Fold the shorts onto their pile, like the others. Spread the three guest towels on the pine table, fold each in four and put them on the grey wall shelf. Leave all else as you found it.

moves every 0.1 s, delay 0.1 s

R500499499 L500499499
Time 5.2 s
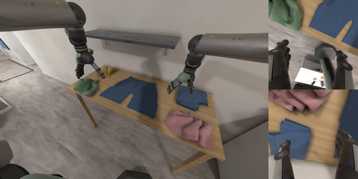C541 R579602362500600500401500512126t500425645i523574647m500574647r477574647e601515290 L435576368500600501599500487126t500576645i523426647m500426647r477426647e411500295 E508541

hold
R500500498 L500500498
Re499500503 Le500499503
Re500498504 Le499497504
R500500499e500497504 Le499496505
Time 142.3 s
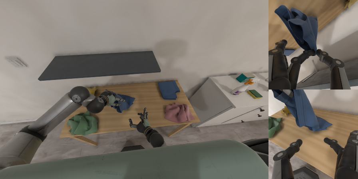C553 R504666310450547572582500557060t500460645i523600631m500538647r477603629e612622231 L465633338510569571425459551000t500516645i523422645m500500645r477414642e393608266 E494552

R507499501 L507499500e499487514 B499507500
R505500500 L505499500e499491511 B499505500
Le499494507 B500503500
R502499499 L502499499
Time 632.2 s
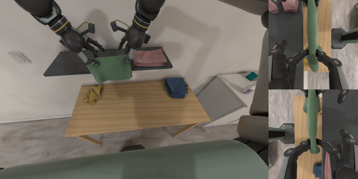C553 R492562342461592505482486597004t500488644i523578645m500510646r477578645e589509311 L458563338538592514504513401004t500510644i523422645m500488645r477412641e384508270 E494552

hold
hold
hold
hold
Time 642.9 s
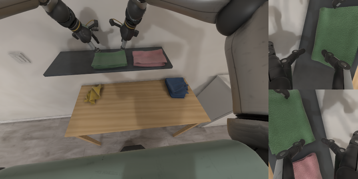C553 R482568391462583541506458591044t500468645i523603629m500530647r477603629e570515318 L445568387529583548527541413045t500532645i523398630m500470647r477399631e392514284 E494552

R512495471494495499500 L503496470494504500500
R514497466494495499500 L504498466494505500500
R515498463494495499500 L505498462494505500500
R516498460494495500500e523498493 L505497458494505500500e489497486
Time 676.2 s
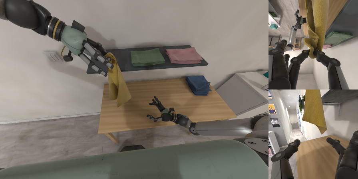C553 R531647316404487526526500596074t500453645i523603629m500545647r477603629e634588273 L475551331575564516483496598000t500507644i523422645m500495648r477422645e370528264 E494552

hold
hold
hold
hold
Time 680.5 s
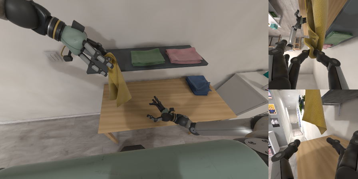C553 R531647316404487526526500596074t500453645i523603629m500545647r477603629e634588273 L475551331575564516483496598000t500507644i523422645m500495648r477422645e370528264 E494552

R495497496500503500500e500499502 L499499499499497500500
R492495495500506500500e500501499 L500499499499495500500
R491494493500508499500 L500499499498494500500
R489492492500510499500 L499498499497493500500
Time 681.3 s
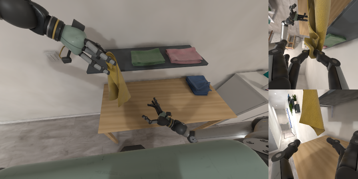C553 R524643313411488543544501590074t500453645i523603629m500545647r477603629e634590270 L474551332572565523469502595000t500507644i523422645m500495648r477422645e370527263 E494552

R486492491500511500500 L500499500497491501500
R486492491500511499500 L500498500497491500500
R486491491500511499500 L500499500497491500500
R486491491500511500500 L500499500497492500500
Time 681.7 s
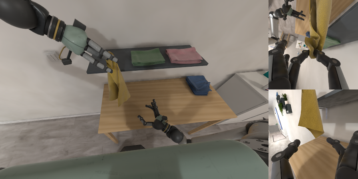C553 R517639309420489560560500580074t500453645i523603629m500545647r477603629e631596268 L474551333568567530454507589000t500507644i523422645m500495648r477422645e370526263 E494552

R485491491500511500500 L500499500497492500500
R486492492500511500500 L500499500497491500500
R486491492500511500500 L500499499497491501500
R486491491499511500500e479528483 L500499500497491501500
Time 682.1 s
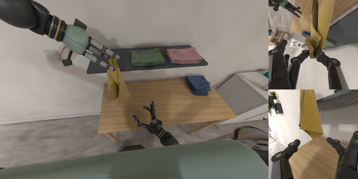C553 R512635306432490572572500569074t500453645i523603629m500545647r477603629e624606265 L474551333564569535443511581000t500507644i523422645m500495648r477422645e371524264 E494552

R486491491499511500500e478528475 L500499500497491500500
R486492491500511499500e476528472 L501499500497491500500
R486492491500511499500e474527471 L501498500497491500500
R488492493500510500500e473523473 L500499500497492500500
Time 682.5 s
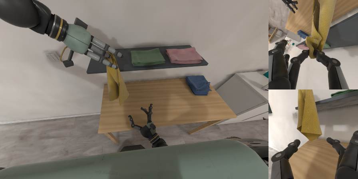C553 R506632303445491583583500556074t500453645i523603629m500545647r477603629e615619256 L474551334558571540433515572000t500507644i523422645m500495648r477422645e373522265 E494552

R489493494500509500500e475518477 L500499500498493500500
R492495495500507500500e480513481 L501500499498495501500
R495496496500504500500e487509485 L501500499499497501500
R498498497500502500500 L501499499500498500500
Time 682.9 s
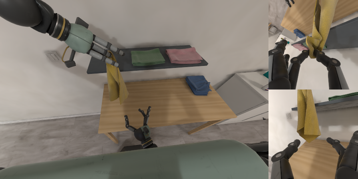C553 R501629301456491590590500544074t500453645i523603629m500545647r477603629e605627245 L474551335554573542426518564000t500507644i523422645m500495648r477422645e374520267 E494552

L501498499
R501499499
hold
hold
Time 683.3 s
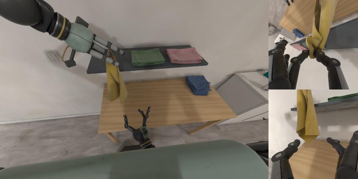C553 R501628300458491590591500542074t500453645i523603629m500545647r477603629e603628243 L474551335553573543424518563000t500507644i523422645m500495648r477422645e375519267 E494552

hold
hold
hold
hold
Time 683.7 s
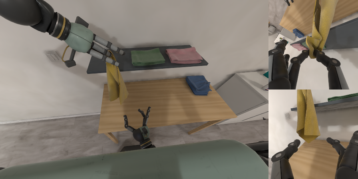C553 R501628300458491590591500542074t500453645i523603629m500545647r477603629e603628243 L474551335553573543425518563000t500507644i523422645m500495648r477422645e375519267 E494552

hold
hold
hold
hold
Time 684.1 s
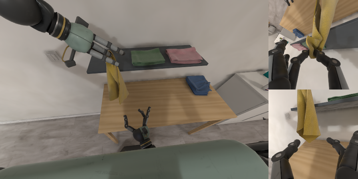C553 R501628300458491590591500542074t500453645i523603629m500545647r477603629e603628243 L474551335553573543425518563000t500507644i523422645m500495648r477422645e375519267 E494552

hold
hold
R497499500500501500500t500501500m500499500
R494499502500503500500t500505500m500496500e489505490
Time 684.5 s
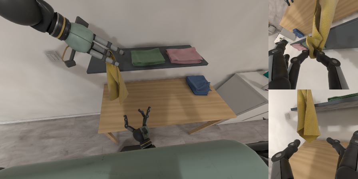C553 R501628300458491590591500542074t500453645i523603629m500545647r477603629e603628243 L474551335553573543425518563000t500507644i523422645m500495648r477422645e375519267 E494552

R491500504500505500500m500495500e483508482
R488500504501506500500t500505500m500495500e477510479
R485499506501507500500m500496500r500500501e470511477
R483500507500508500500t500511499i500497502m500483498r500496504e465511476
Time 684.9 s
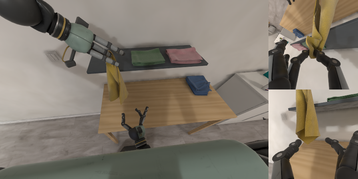C553 R496629303465491593594500535065t500458645i523603629m500541647r477603629e596631236 L474551335553573543425518563000t500507644i523422645m500495648r477422645e375520267 E494552

R483500507500509500500t500502500i500499500m500497500r500499501e461509476
R484500507500508500500t500499500i500500499m500502500e461506477
R485500507500507500500r500502498e464504479
R488499506500507500500i500501499e468503487
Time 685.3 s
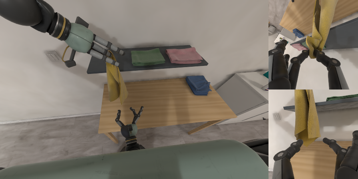C553 R489629306476491597597500524055t500462645i523601630m500535647r477601631e580635225 L474551335553573543425518563000t500507644i523422645m500495648r477422645e375520267 E494552

R491499504500505501500t500499500i500500501
R494499502500503501500r500503497
R498500501i500500501
hold
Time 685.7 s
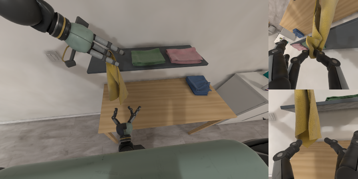C553 R485628309484491598599500516061t500460645i523603629m500539647r477601631e569636222 L474551335553573543425518563000t500507644i523422645m500495648r477422645e375519267 E494552

hold
Ri500501499
hold
hold
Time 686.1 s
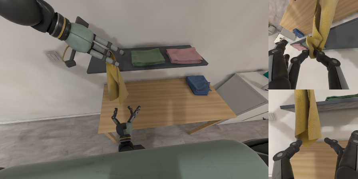C553 R485629309484491598599500516061t500460645i523601631m500539647r477601631e568636222 L474551335553573543425518563000t500507644i523422645m500495648r477422645e375519267 E494552

Ri500502498
R502499499
hold
hold
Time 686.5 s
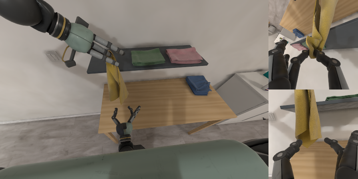C553 R485629309484491598599500516061t500460645i523601631m500539647r477601631e569636222 L474551335553573543425518563000t500507644i523422645m500495648r477422645e375519267 E494552

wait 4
R501500501
R501500504
R501500507
R500500510
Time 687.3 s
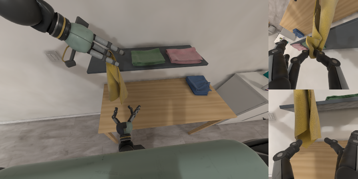C553 R485629310484491598599500516061t500460645i523601631m500539647r477601631e569636222 L474551335553573543425518563000t500507644i523422645m500495648r477422645e375520267 E494552

R500500512
R500500513
R500500514
R500500514
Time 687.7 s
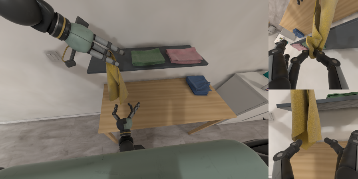C553 R484629316484491598599500516061t500460645i523601631m500539647r477601631e568637225 L474551335553573543425518563000t500507644i523422645m500495648r477422645e375519267 E494552

R499500512
R500500510
R501500508
R501500505
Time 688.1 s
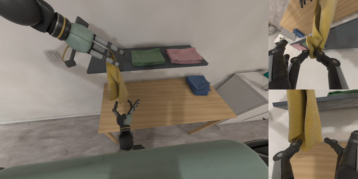C553 R484630321484491598599500516061t500460645i523601631m500539647r477601631e566637228 L474551335553573543425518563000t500507644i523422645m500495648r477422645e375519267 E494552

hold
hold
R501499499
hold
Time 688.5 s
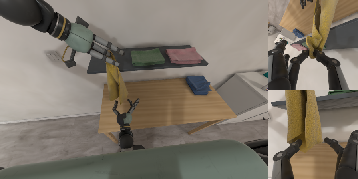C553 R484630322484491598599500516061t500460645i523601631m500539647r477601631e566638229 L474551335553573543425518563000t500507644i523422645m500495648r477422645e375519267 E494552

hold
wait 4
Rt500503500i500502498m500497500r500502498
Rt500505500m500495500
hold
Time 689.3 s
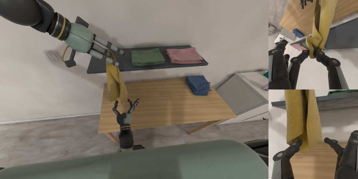C553 R484630322484491598599500516061t500460645i523601631m500538647r477600631e566638229 L474551335553573543425518563000t500507644i523422645m500495648r477422645e375519267 E494552

Rt500505500m500495500
Rt500505500m500495500
Rt500505500m500495500
Rt500505500m500495500
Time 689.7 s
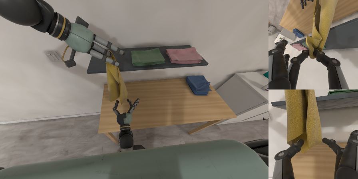C553 R484630322484491598599500516050t500465645i523600631m500533647r477600632e566638229 L474551335553573543425518563000t500507644i523422645m500495648r477422645e375519267 E494552

Rt500505500m500495500
Rt500505500m500495500
Rt500505500m500495500
Rt500505500m500495500
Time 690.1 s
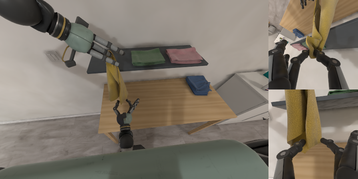C553 R484630322484491598599500516039t500470645i523600631m500527647r477600632e566638229 L474551335553573543425518563000t500507644i523422645m500495648r477422645e375519267 E494552

R501499499500501500500t500505500m500495500
Rt500505500m500495500
R501499499500500500500t500505500m500495500
Rt500505500m500495500
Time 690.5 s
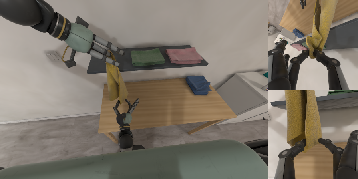C553 R484630322485491598599500515028t500476645i523600631m500521647r477600632e565638229 L474551335553573543425518563000t500507644i523422645m500495648r477422645e375519267 E494552

Rt500505500m500495500
Rt500505500m500495500
Rt500505500m500495500
Rt500505500m500495500
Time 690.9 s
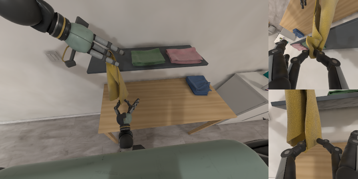C553 R484630322485491598599500515017t500481645i523600631m500516647r477600632e565638229 L474551335553573543425518563000t500507644i523422645m500495648r477422645e375519267 E494552

Rt500505500m500495500
Rt500505500m500495500
Rt500505500m500495500
Rt500505500m500495500
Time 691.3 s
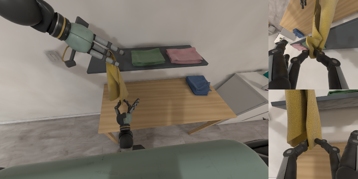C553 R484630322485491598599500515006t500486645i523600631m500510647r477600632e565638229 L474551335553573543425518563000t500507644i523422645m500495648r477422645e375519267 E494552

Rt500505500m500494500
Rt500505500m500493499
Rt500506500m500492499
Rt500510496i500501499m500485493r500502498
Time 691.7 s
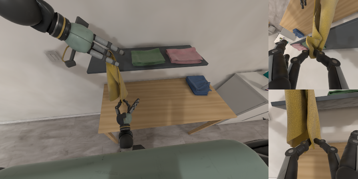C553 R484630322485491598599500515002t500488646i523600631m500508648r477600632e565638229 L474551335553573543425518563000t500507644i523422645m500495648r477422645e375519267 E494552

Rt500520490i500499501m500471483r500499501
Rt500529483i500496504m500459471r500496503
Rt500529483i500493505m500458470r500494505
Ri500493506r500493505
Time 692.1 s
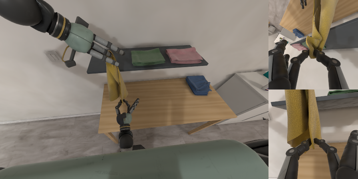C553 R484630322485491598599500515000t500490646i523599633m500507648r477598633e565638229 L474551335553573543425518563000t500507644i523422645m500495648r477422645e375519267 E494552

Ri500493505r500493505
Ri500493504
Ri500494504r500494504
Ri500494503r500495503
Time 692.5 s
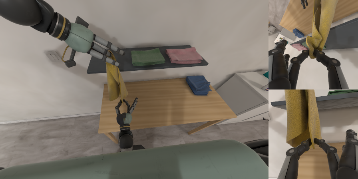C553 R484630322485491598599500515000t500490646i523590639m500507648r477590639e565638229 L474551335553573543425518563000t500507644i523422645m500495648r477422645e375519267 E494552

Ri500494503
Rr500497501
Ri500495502r500497501
Ri500495502r500497502
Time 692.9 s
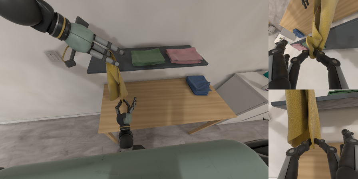C553 R484630322485491598599500515000t500490646i523582643m500507648r477584642e565638229 L474551335553573543425518563000t500507644i523422645m500495648r477422645e375519267 E494552

R503500500500499500500r500495502 L501499498
R506499501499498499500 L499499496500501500500
R510498503498496498500r500498501 L498500494500502501500
R514498505497494496500r500498501e528498512 L496500492500503501500
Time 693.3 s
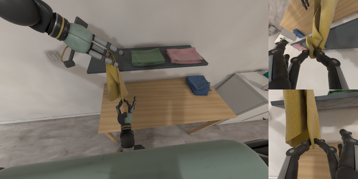C553 R485630323483492598599499517000t500490646i523578645m500507648r477580644e567638229 L474551334554573543425518564000t500507644i523422645m500495648r477422645e374520266 E494552

R519498506496492495500e536496515 L494501490501504501500
R521497507496491494500e543493515 L493502489501505501500
R523496507496490494500 L492503488501506501500
R524496506495489494500 L491504488501506501500
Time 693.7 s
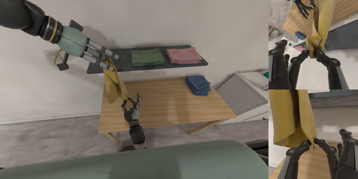C553 R492629326470500595595492530000t500490646i523578645m500507648r477578645e582636235 L470552330555573540429516569000t500507644i523422645m500495648r477422645e371522262 E494552

R523495504495489493500 L492505489500506501500
R522495504495489493500 L493505490500506501500
R522495504495490493500m500459470 L492506492501506501500
R522495502495490494500 L492507493501506502500
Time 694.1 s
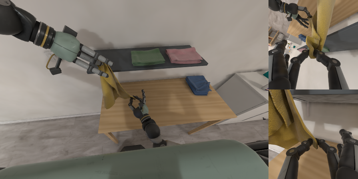C553 R502628329455511589587486546000t500491646i523578645m500507648r477578645e604628243 L466555326558574535436514575000t500507644i523422645m500495648r477422645e368526258 E494552

R522494500495490494500 L492508493501506502500
R522493499495490494500 L492509493501506501500
R521493499495489494500 L492511494501505501500
R521493498495489493500 L492513494501505501500e496505491
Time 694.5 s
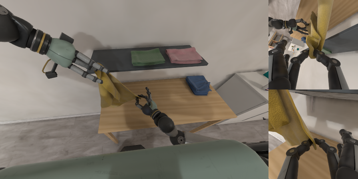C553 R511626329443522579578482560000t500491645i523578645m500507648r477578645e623612251 L462559323559574532443511581000t500507644i523422645m500495648r477422645e365529254 E494552

R521492498495489493500 L493515494501506501500
R519492497495489494500 L493514494501506501500
R518492497495489494500 L494514494501506501500
R516491497495489493500 L494515494501506501500
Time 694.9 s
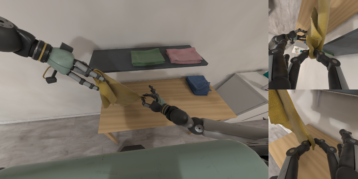C553 R519623328434534567565480573000t500491645i523578645m500507648r477578645e639588258 L459566321561575527449509586000t500507644i523422645m500495648r477422645e363532250 E494552

R516491497495489493500 L494515494501506502500
R515492497495489494500 L495516494501506502500
R514491497494489494500 L495516494501506501500
R513490497494489493500 L495516494501505501500
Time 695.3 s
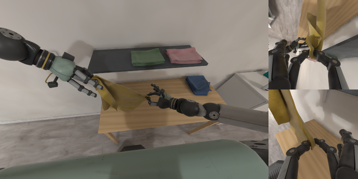C553 R526620327428545553550480584000t500492645i523578645m500507648r477578645e645567260 L457573319561576523457507590000t500507644i523422645m500495648r477422645e362535248 E494552

R513489497495489493500 L495517494501505501500
R512490496495490493500 L496517494501506501500
R511490496495490493500 L497518493501506501500
R510490496495489494500 L498518493501506501500
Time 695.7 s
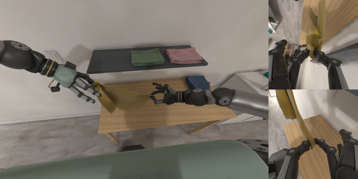C553 R531616325427557538534482592000t500492645i523578645m500507648r477578645e647557259 L455581317562576519465505594000t500507644i523422645m500495648r477422645e361539246 E494552

R510490495494489494500 L499519493501506501500
R509491495494489493500 L501519493501506501500
R508491495495489493500 L501519492501506501500
R508491494495489493500 L501519492501506502500
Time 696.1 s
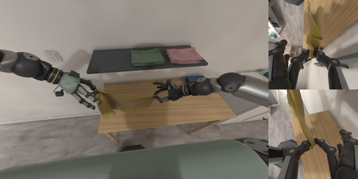C553 R535612324428565523519487597000t500492645i523578645m500507648r477578645e646556261 L454589314562577515472504596000t500507644i523422645m500495648r477422645e360542246 E494552

R507491493495489493500 L501520491501506501500
R506491492495489494500 L501521490501506501500
R505492492495490494500 L501520490501505501500
R505493492495491494500 L502518490501505501500e500501501
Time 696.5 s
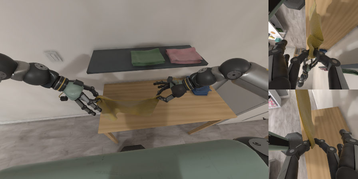C553 R539608320433574504500494600000t500491645i523578645m500507648r477578645e644561267 L455599310562578510482502598000t500507644i523422645m500495648r477422645e360544246 E494552

R504493493496492495500e491507521 L502515492501504501500
R502495495497494496500e492505518 L501511494501503501500
R501497496498496497500e494503513 L501507495
hold
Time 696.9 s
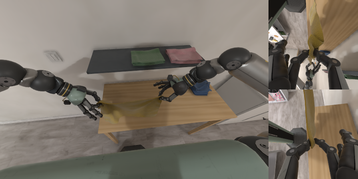C553 R540606318438578495490499600000t500491645i523578645m500507648r477578645e641564275 L456605308561579507487501599000t500507644i523422645m500495648r477422645e360545246 E494552

R500499498500499500500
hold
hold
hold
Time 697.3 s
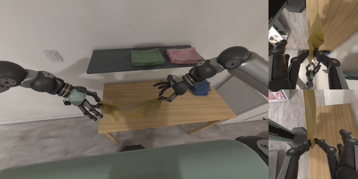C553 R540606318439579493488500599000t500491645i523578645m500507648r477578645e640564276 L456606307561579507487500599000t500507644i523422645m500495648r477422645e360545246 E494552

R500499499
hold
R499499499
L500500499
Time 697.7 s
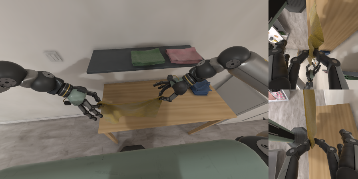C553 R540606318439579493488500599000t500491645i523578645m500507648r477578645e640564276 L456606307561579507487500599000t500507644i523422645m500495648r477422645e360545246 E494552

hold
hold
L500499499
hold
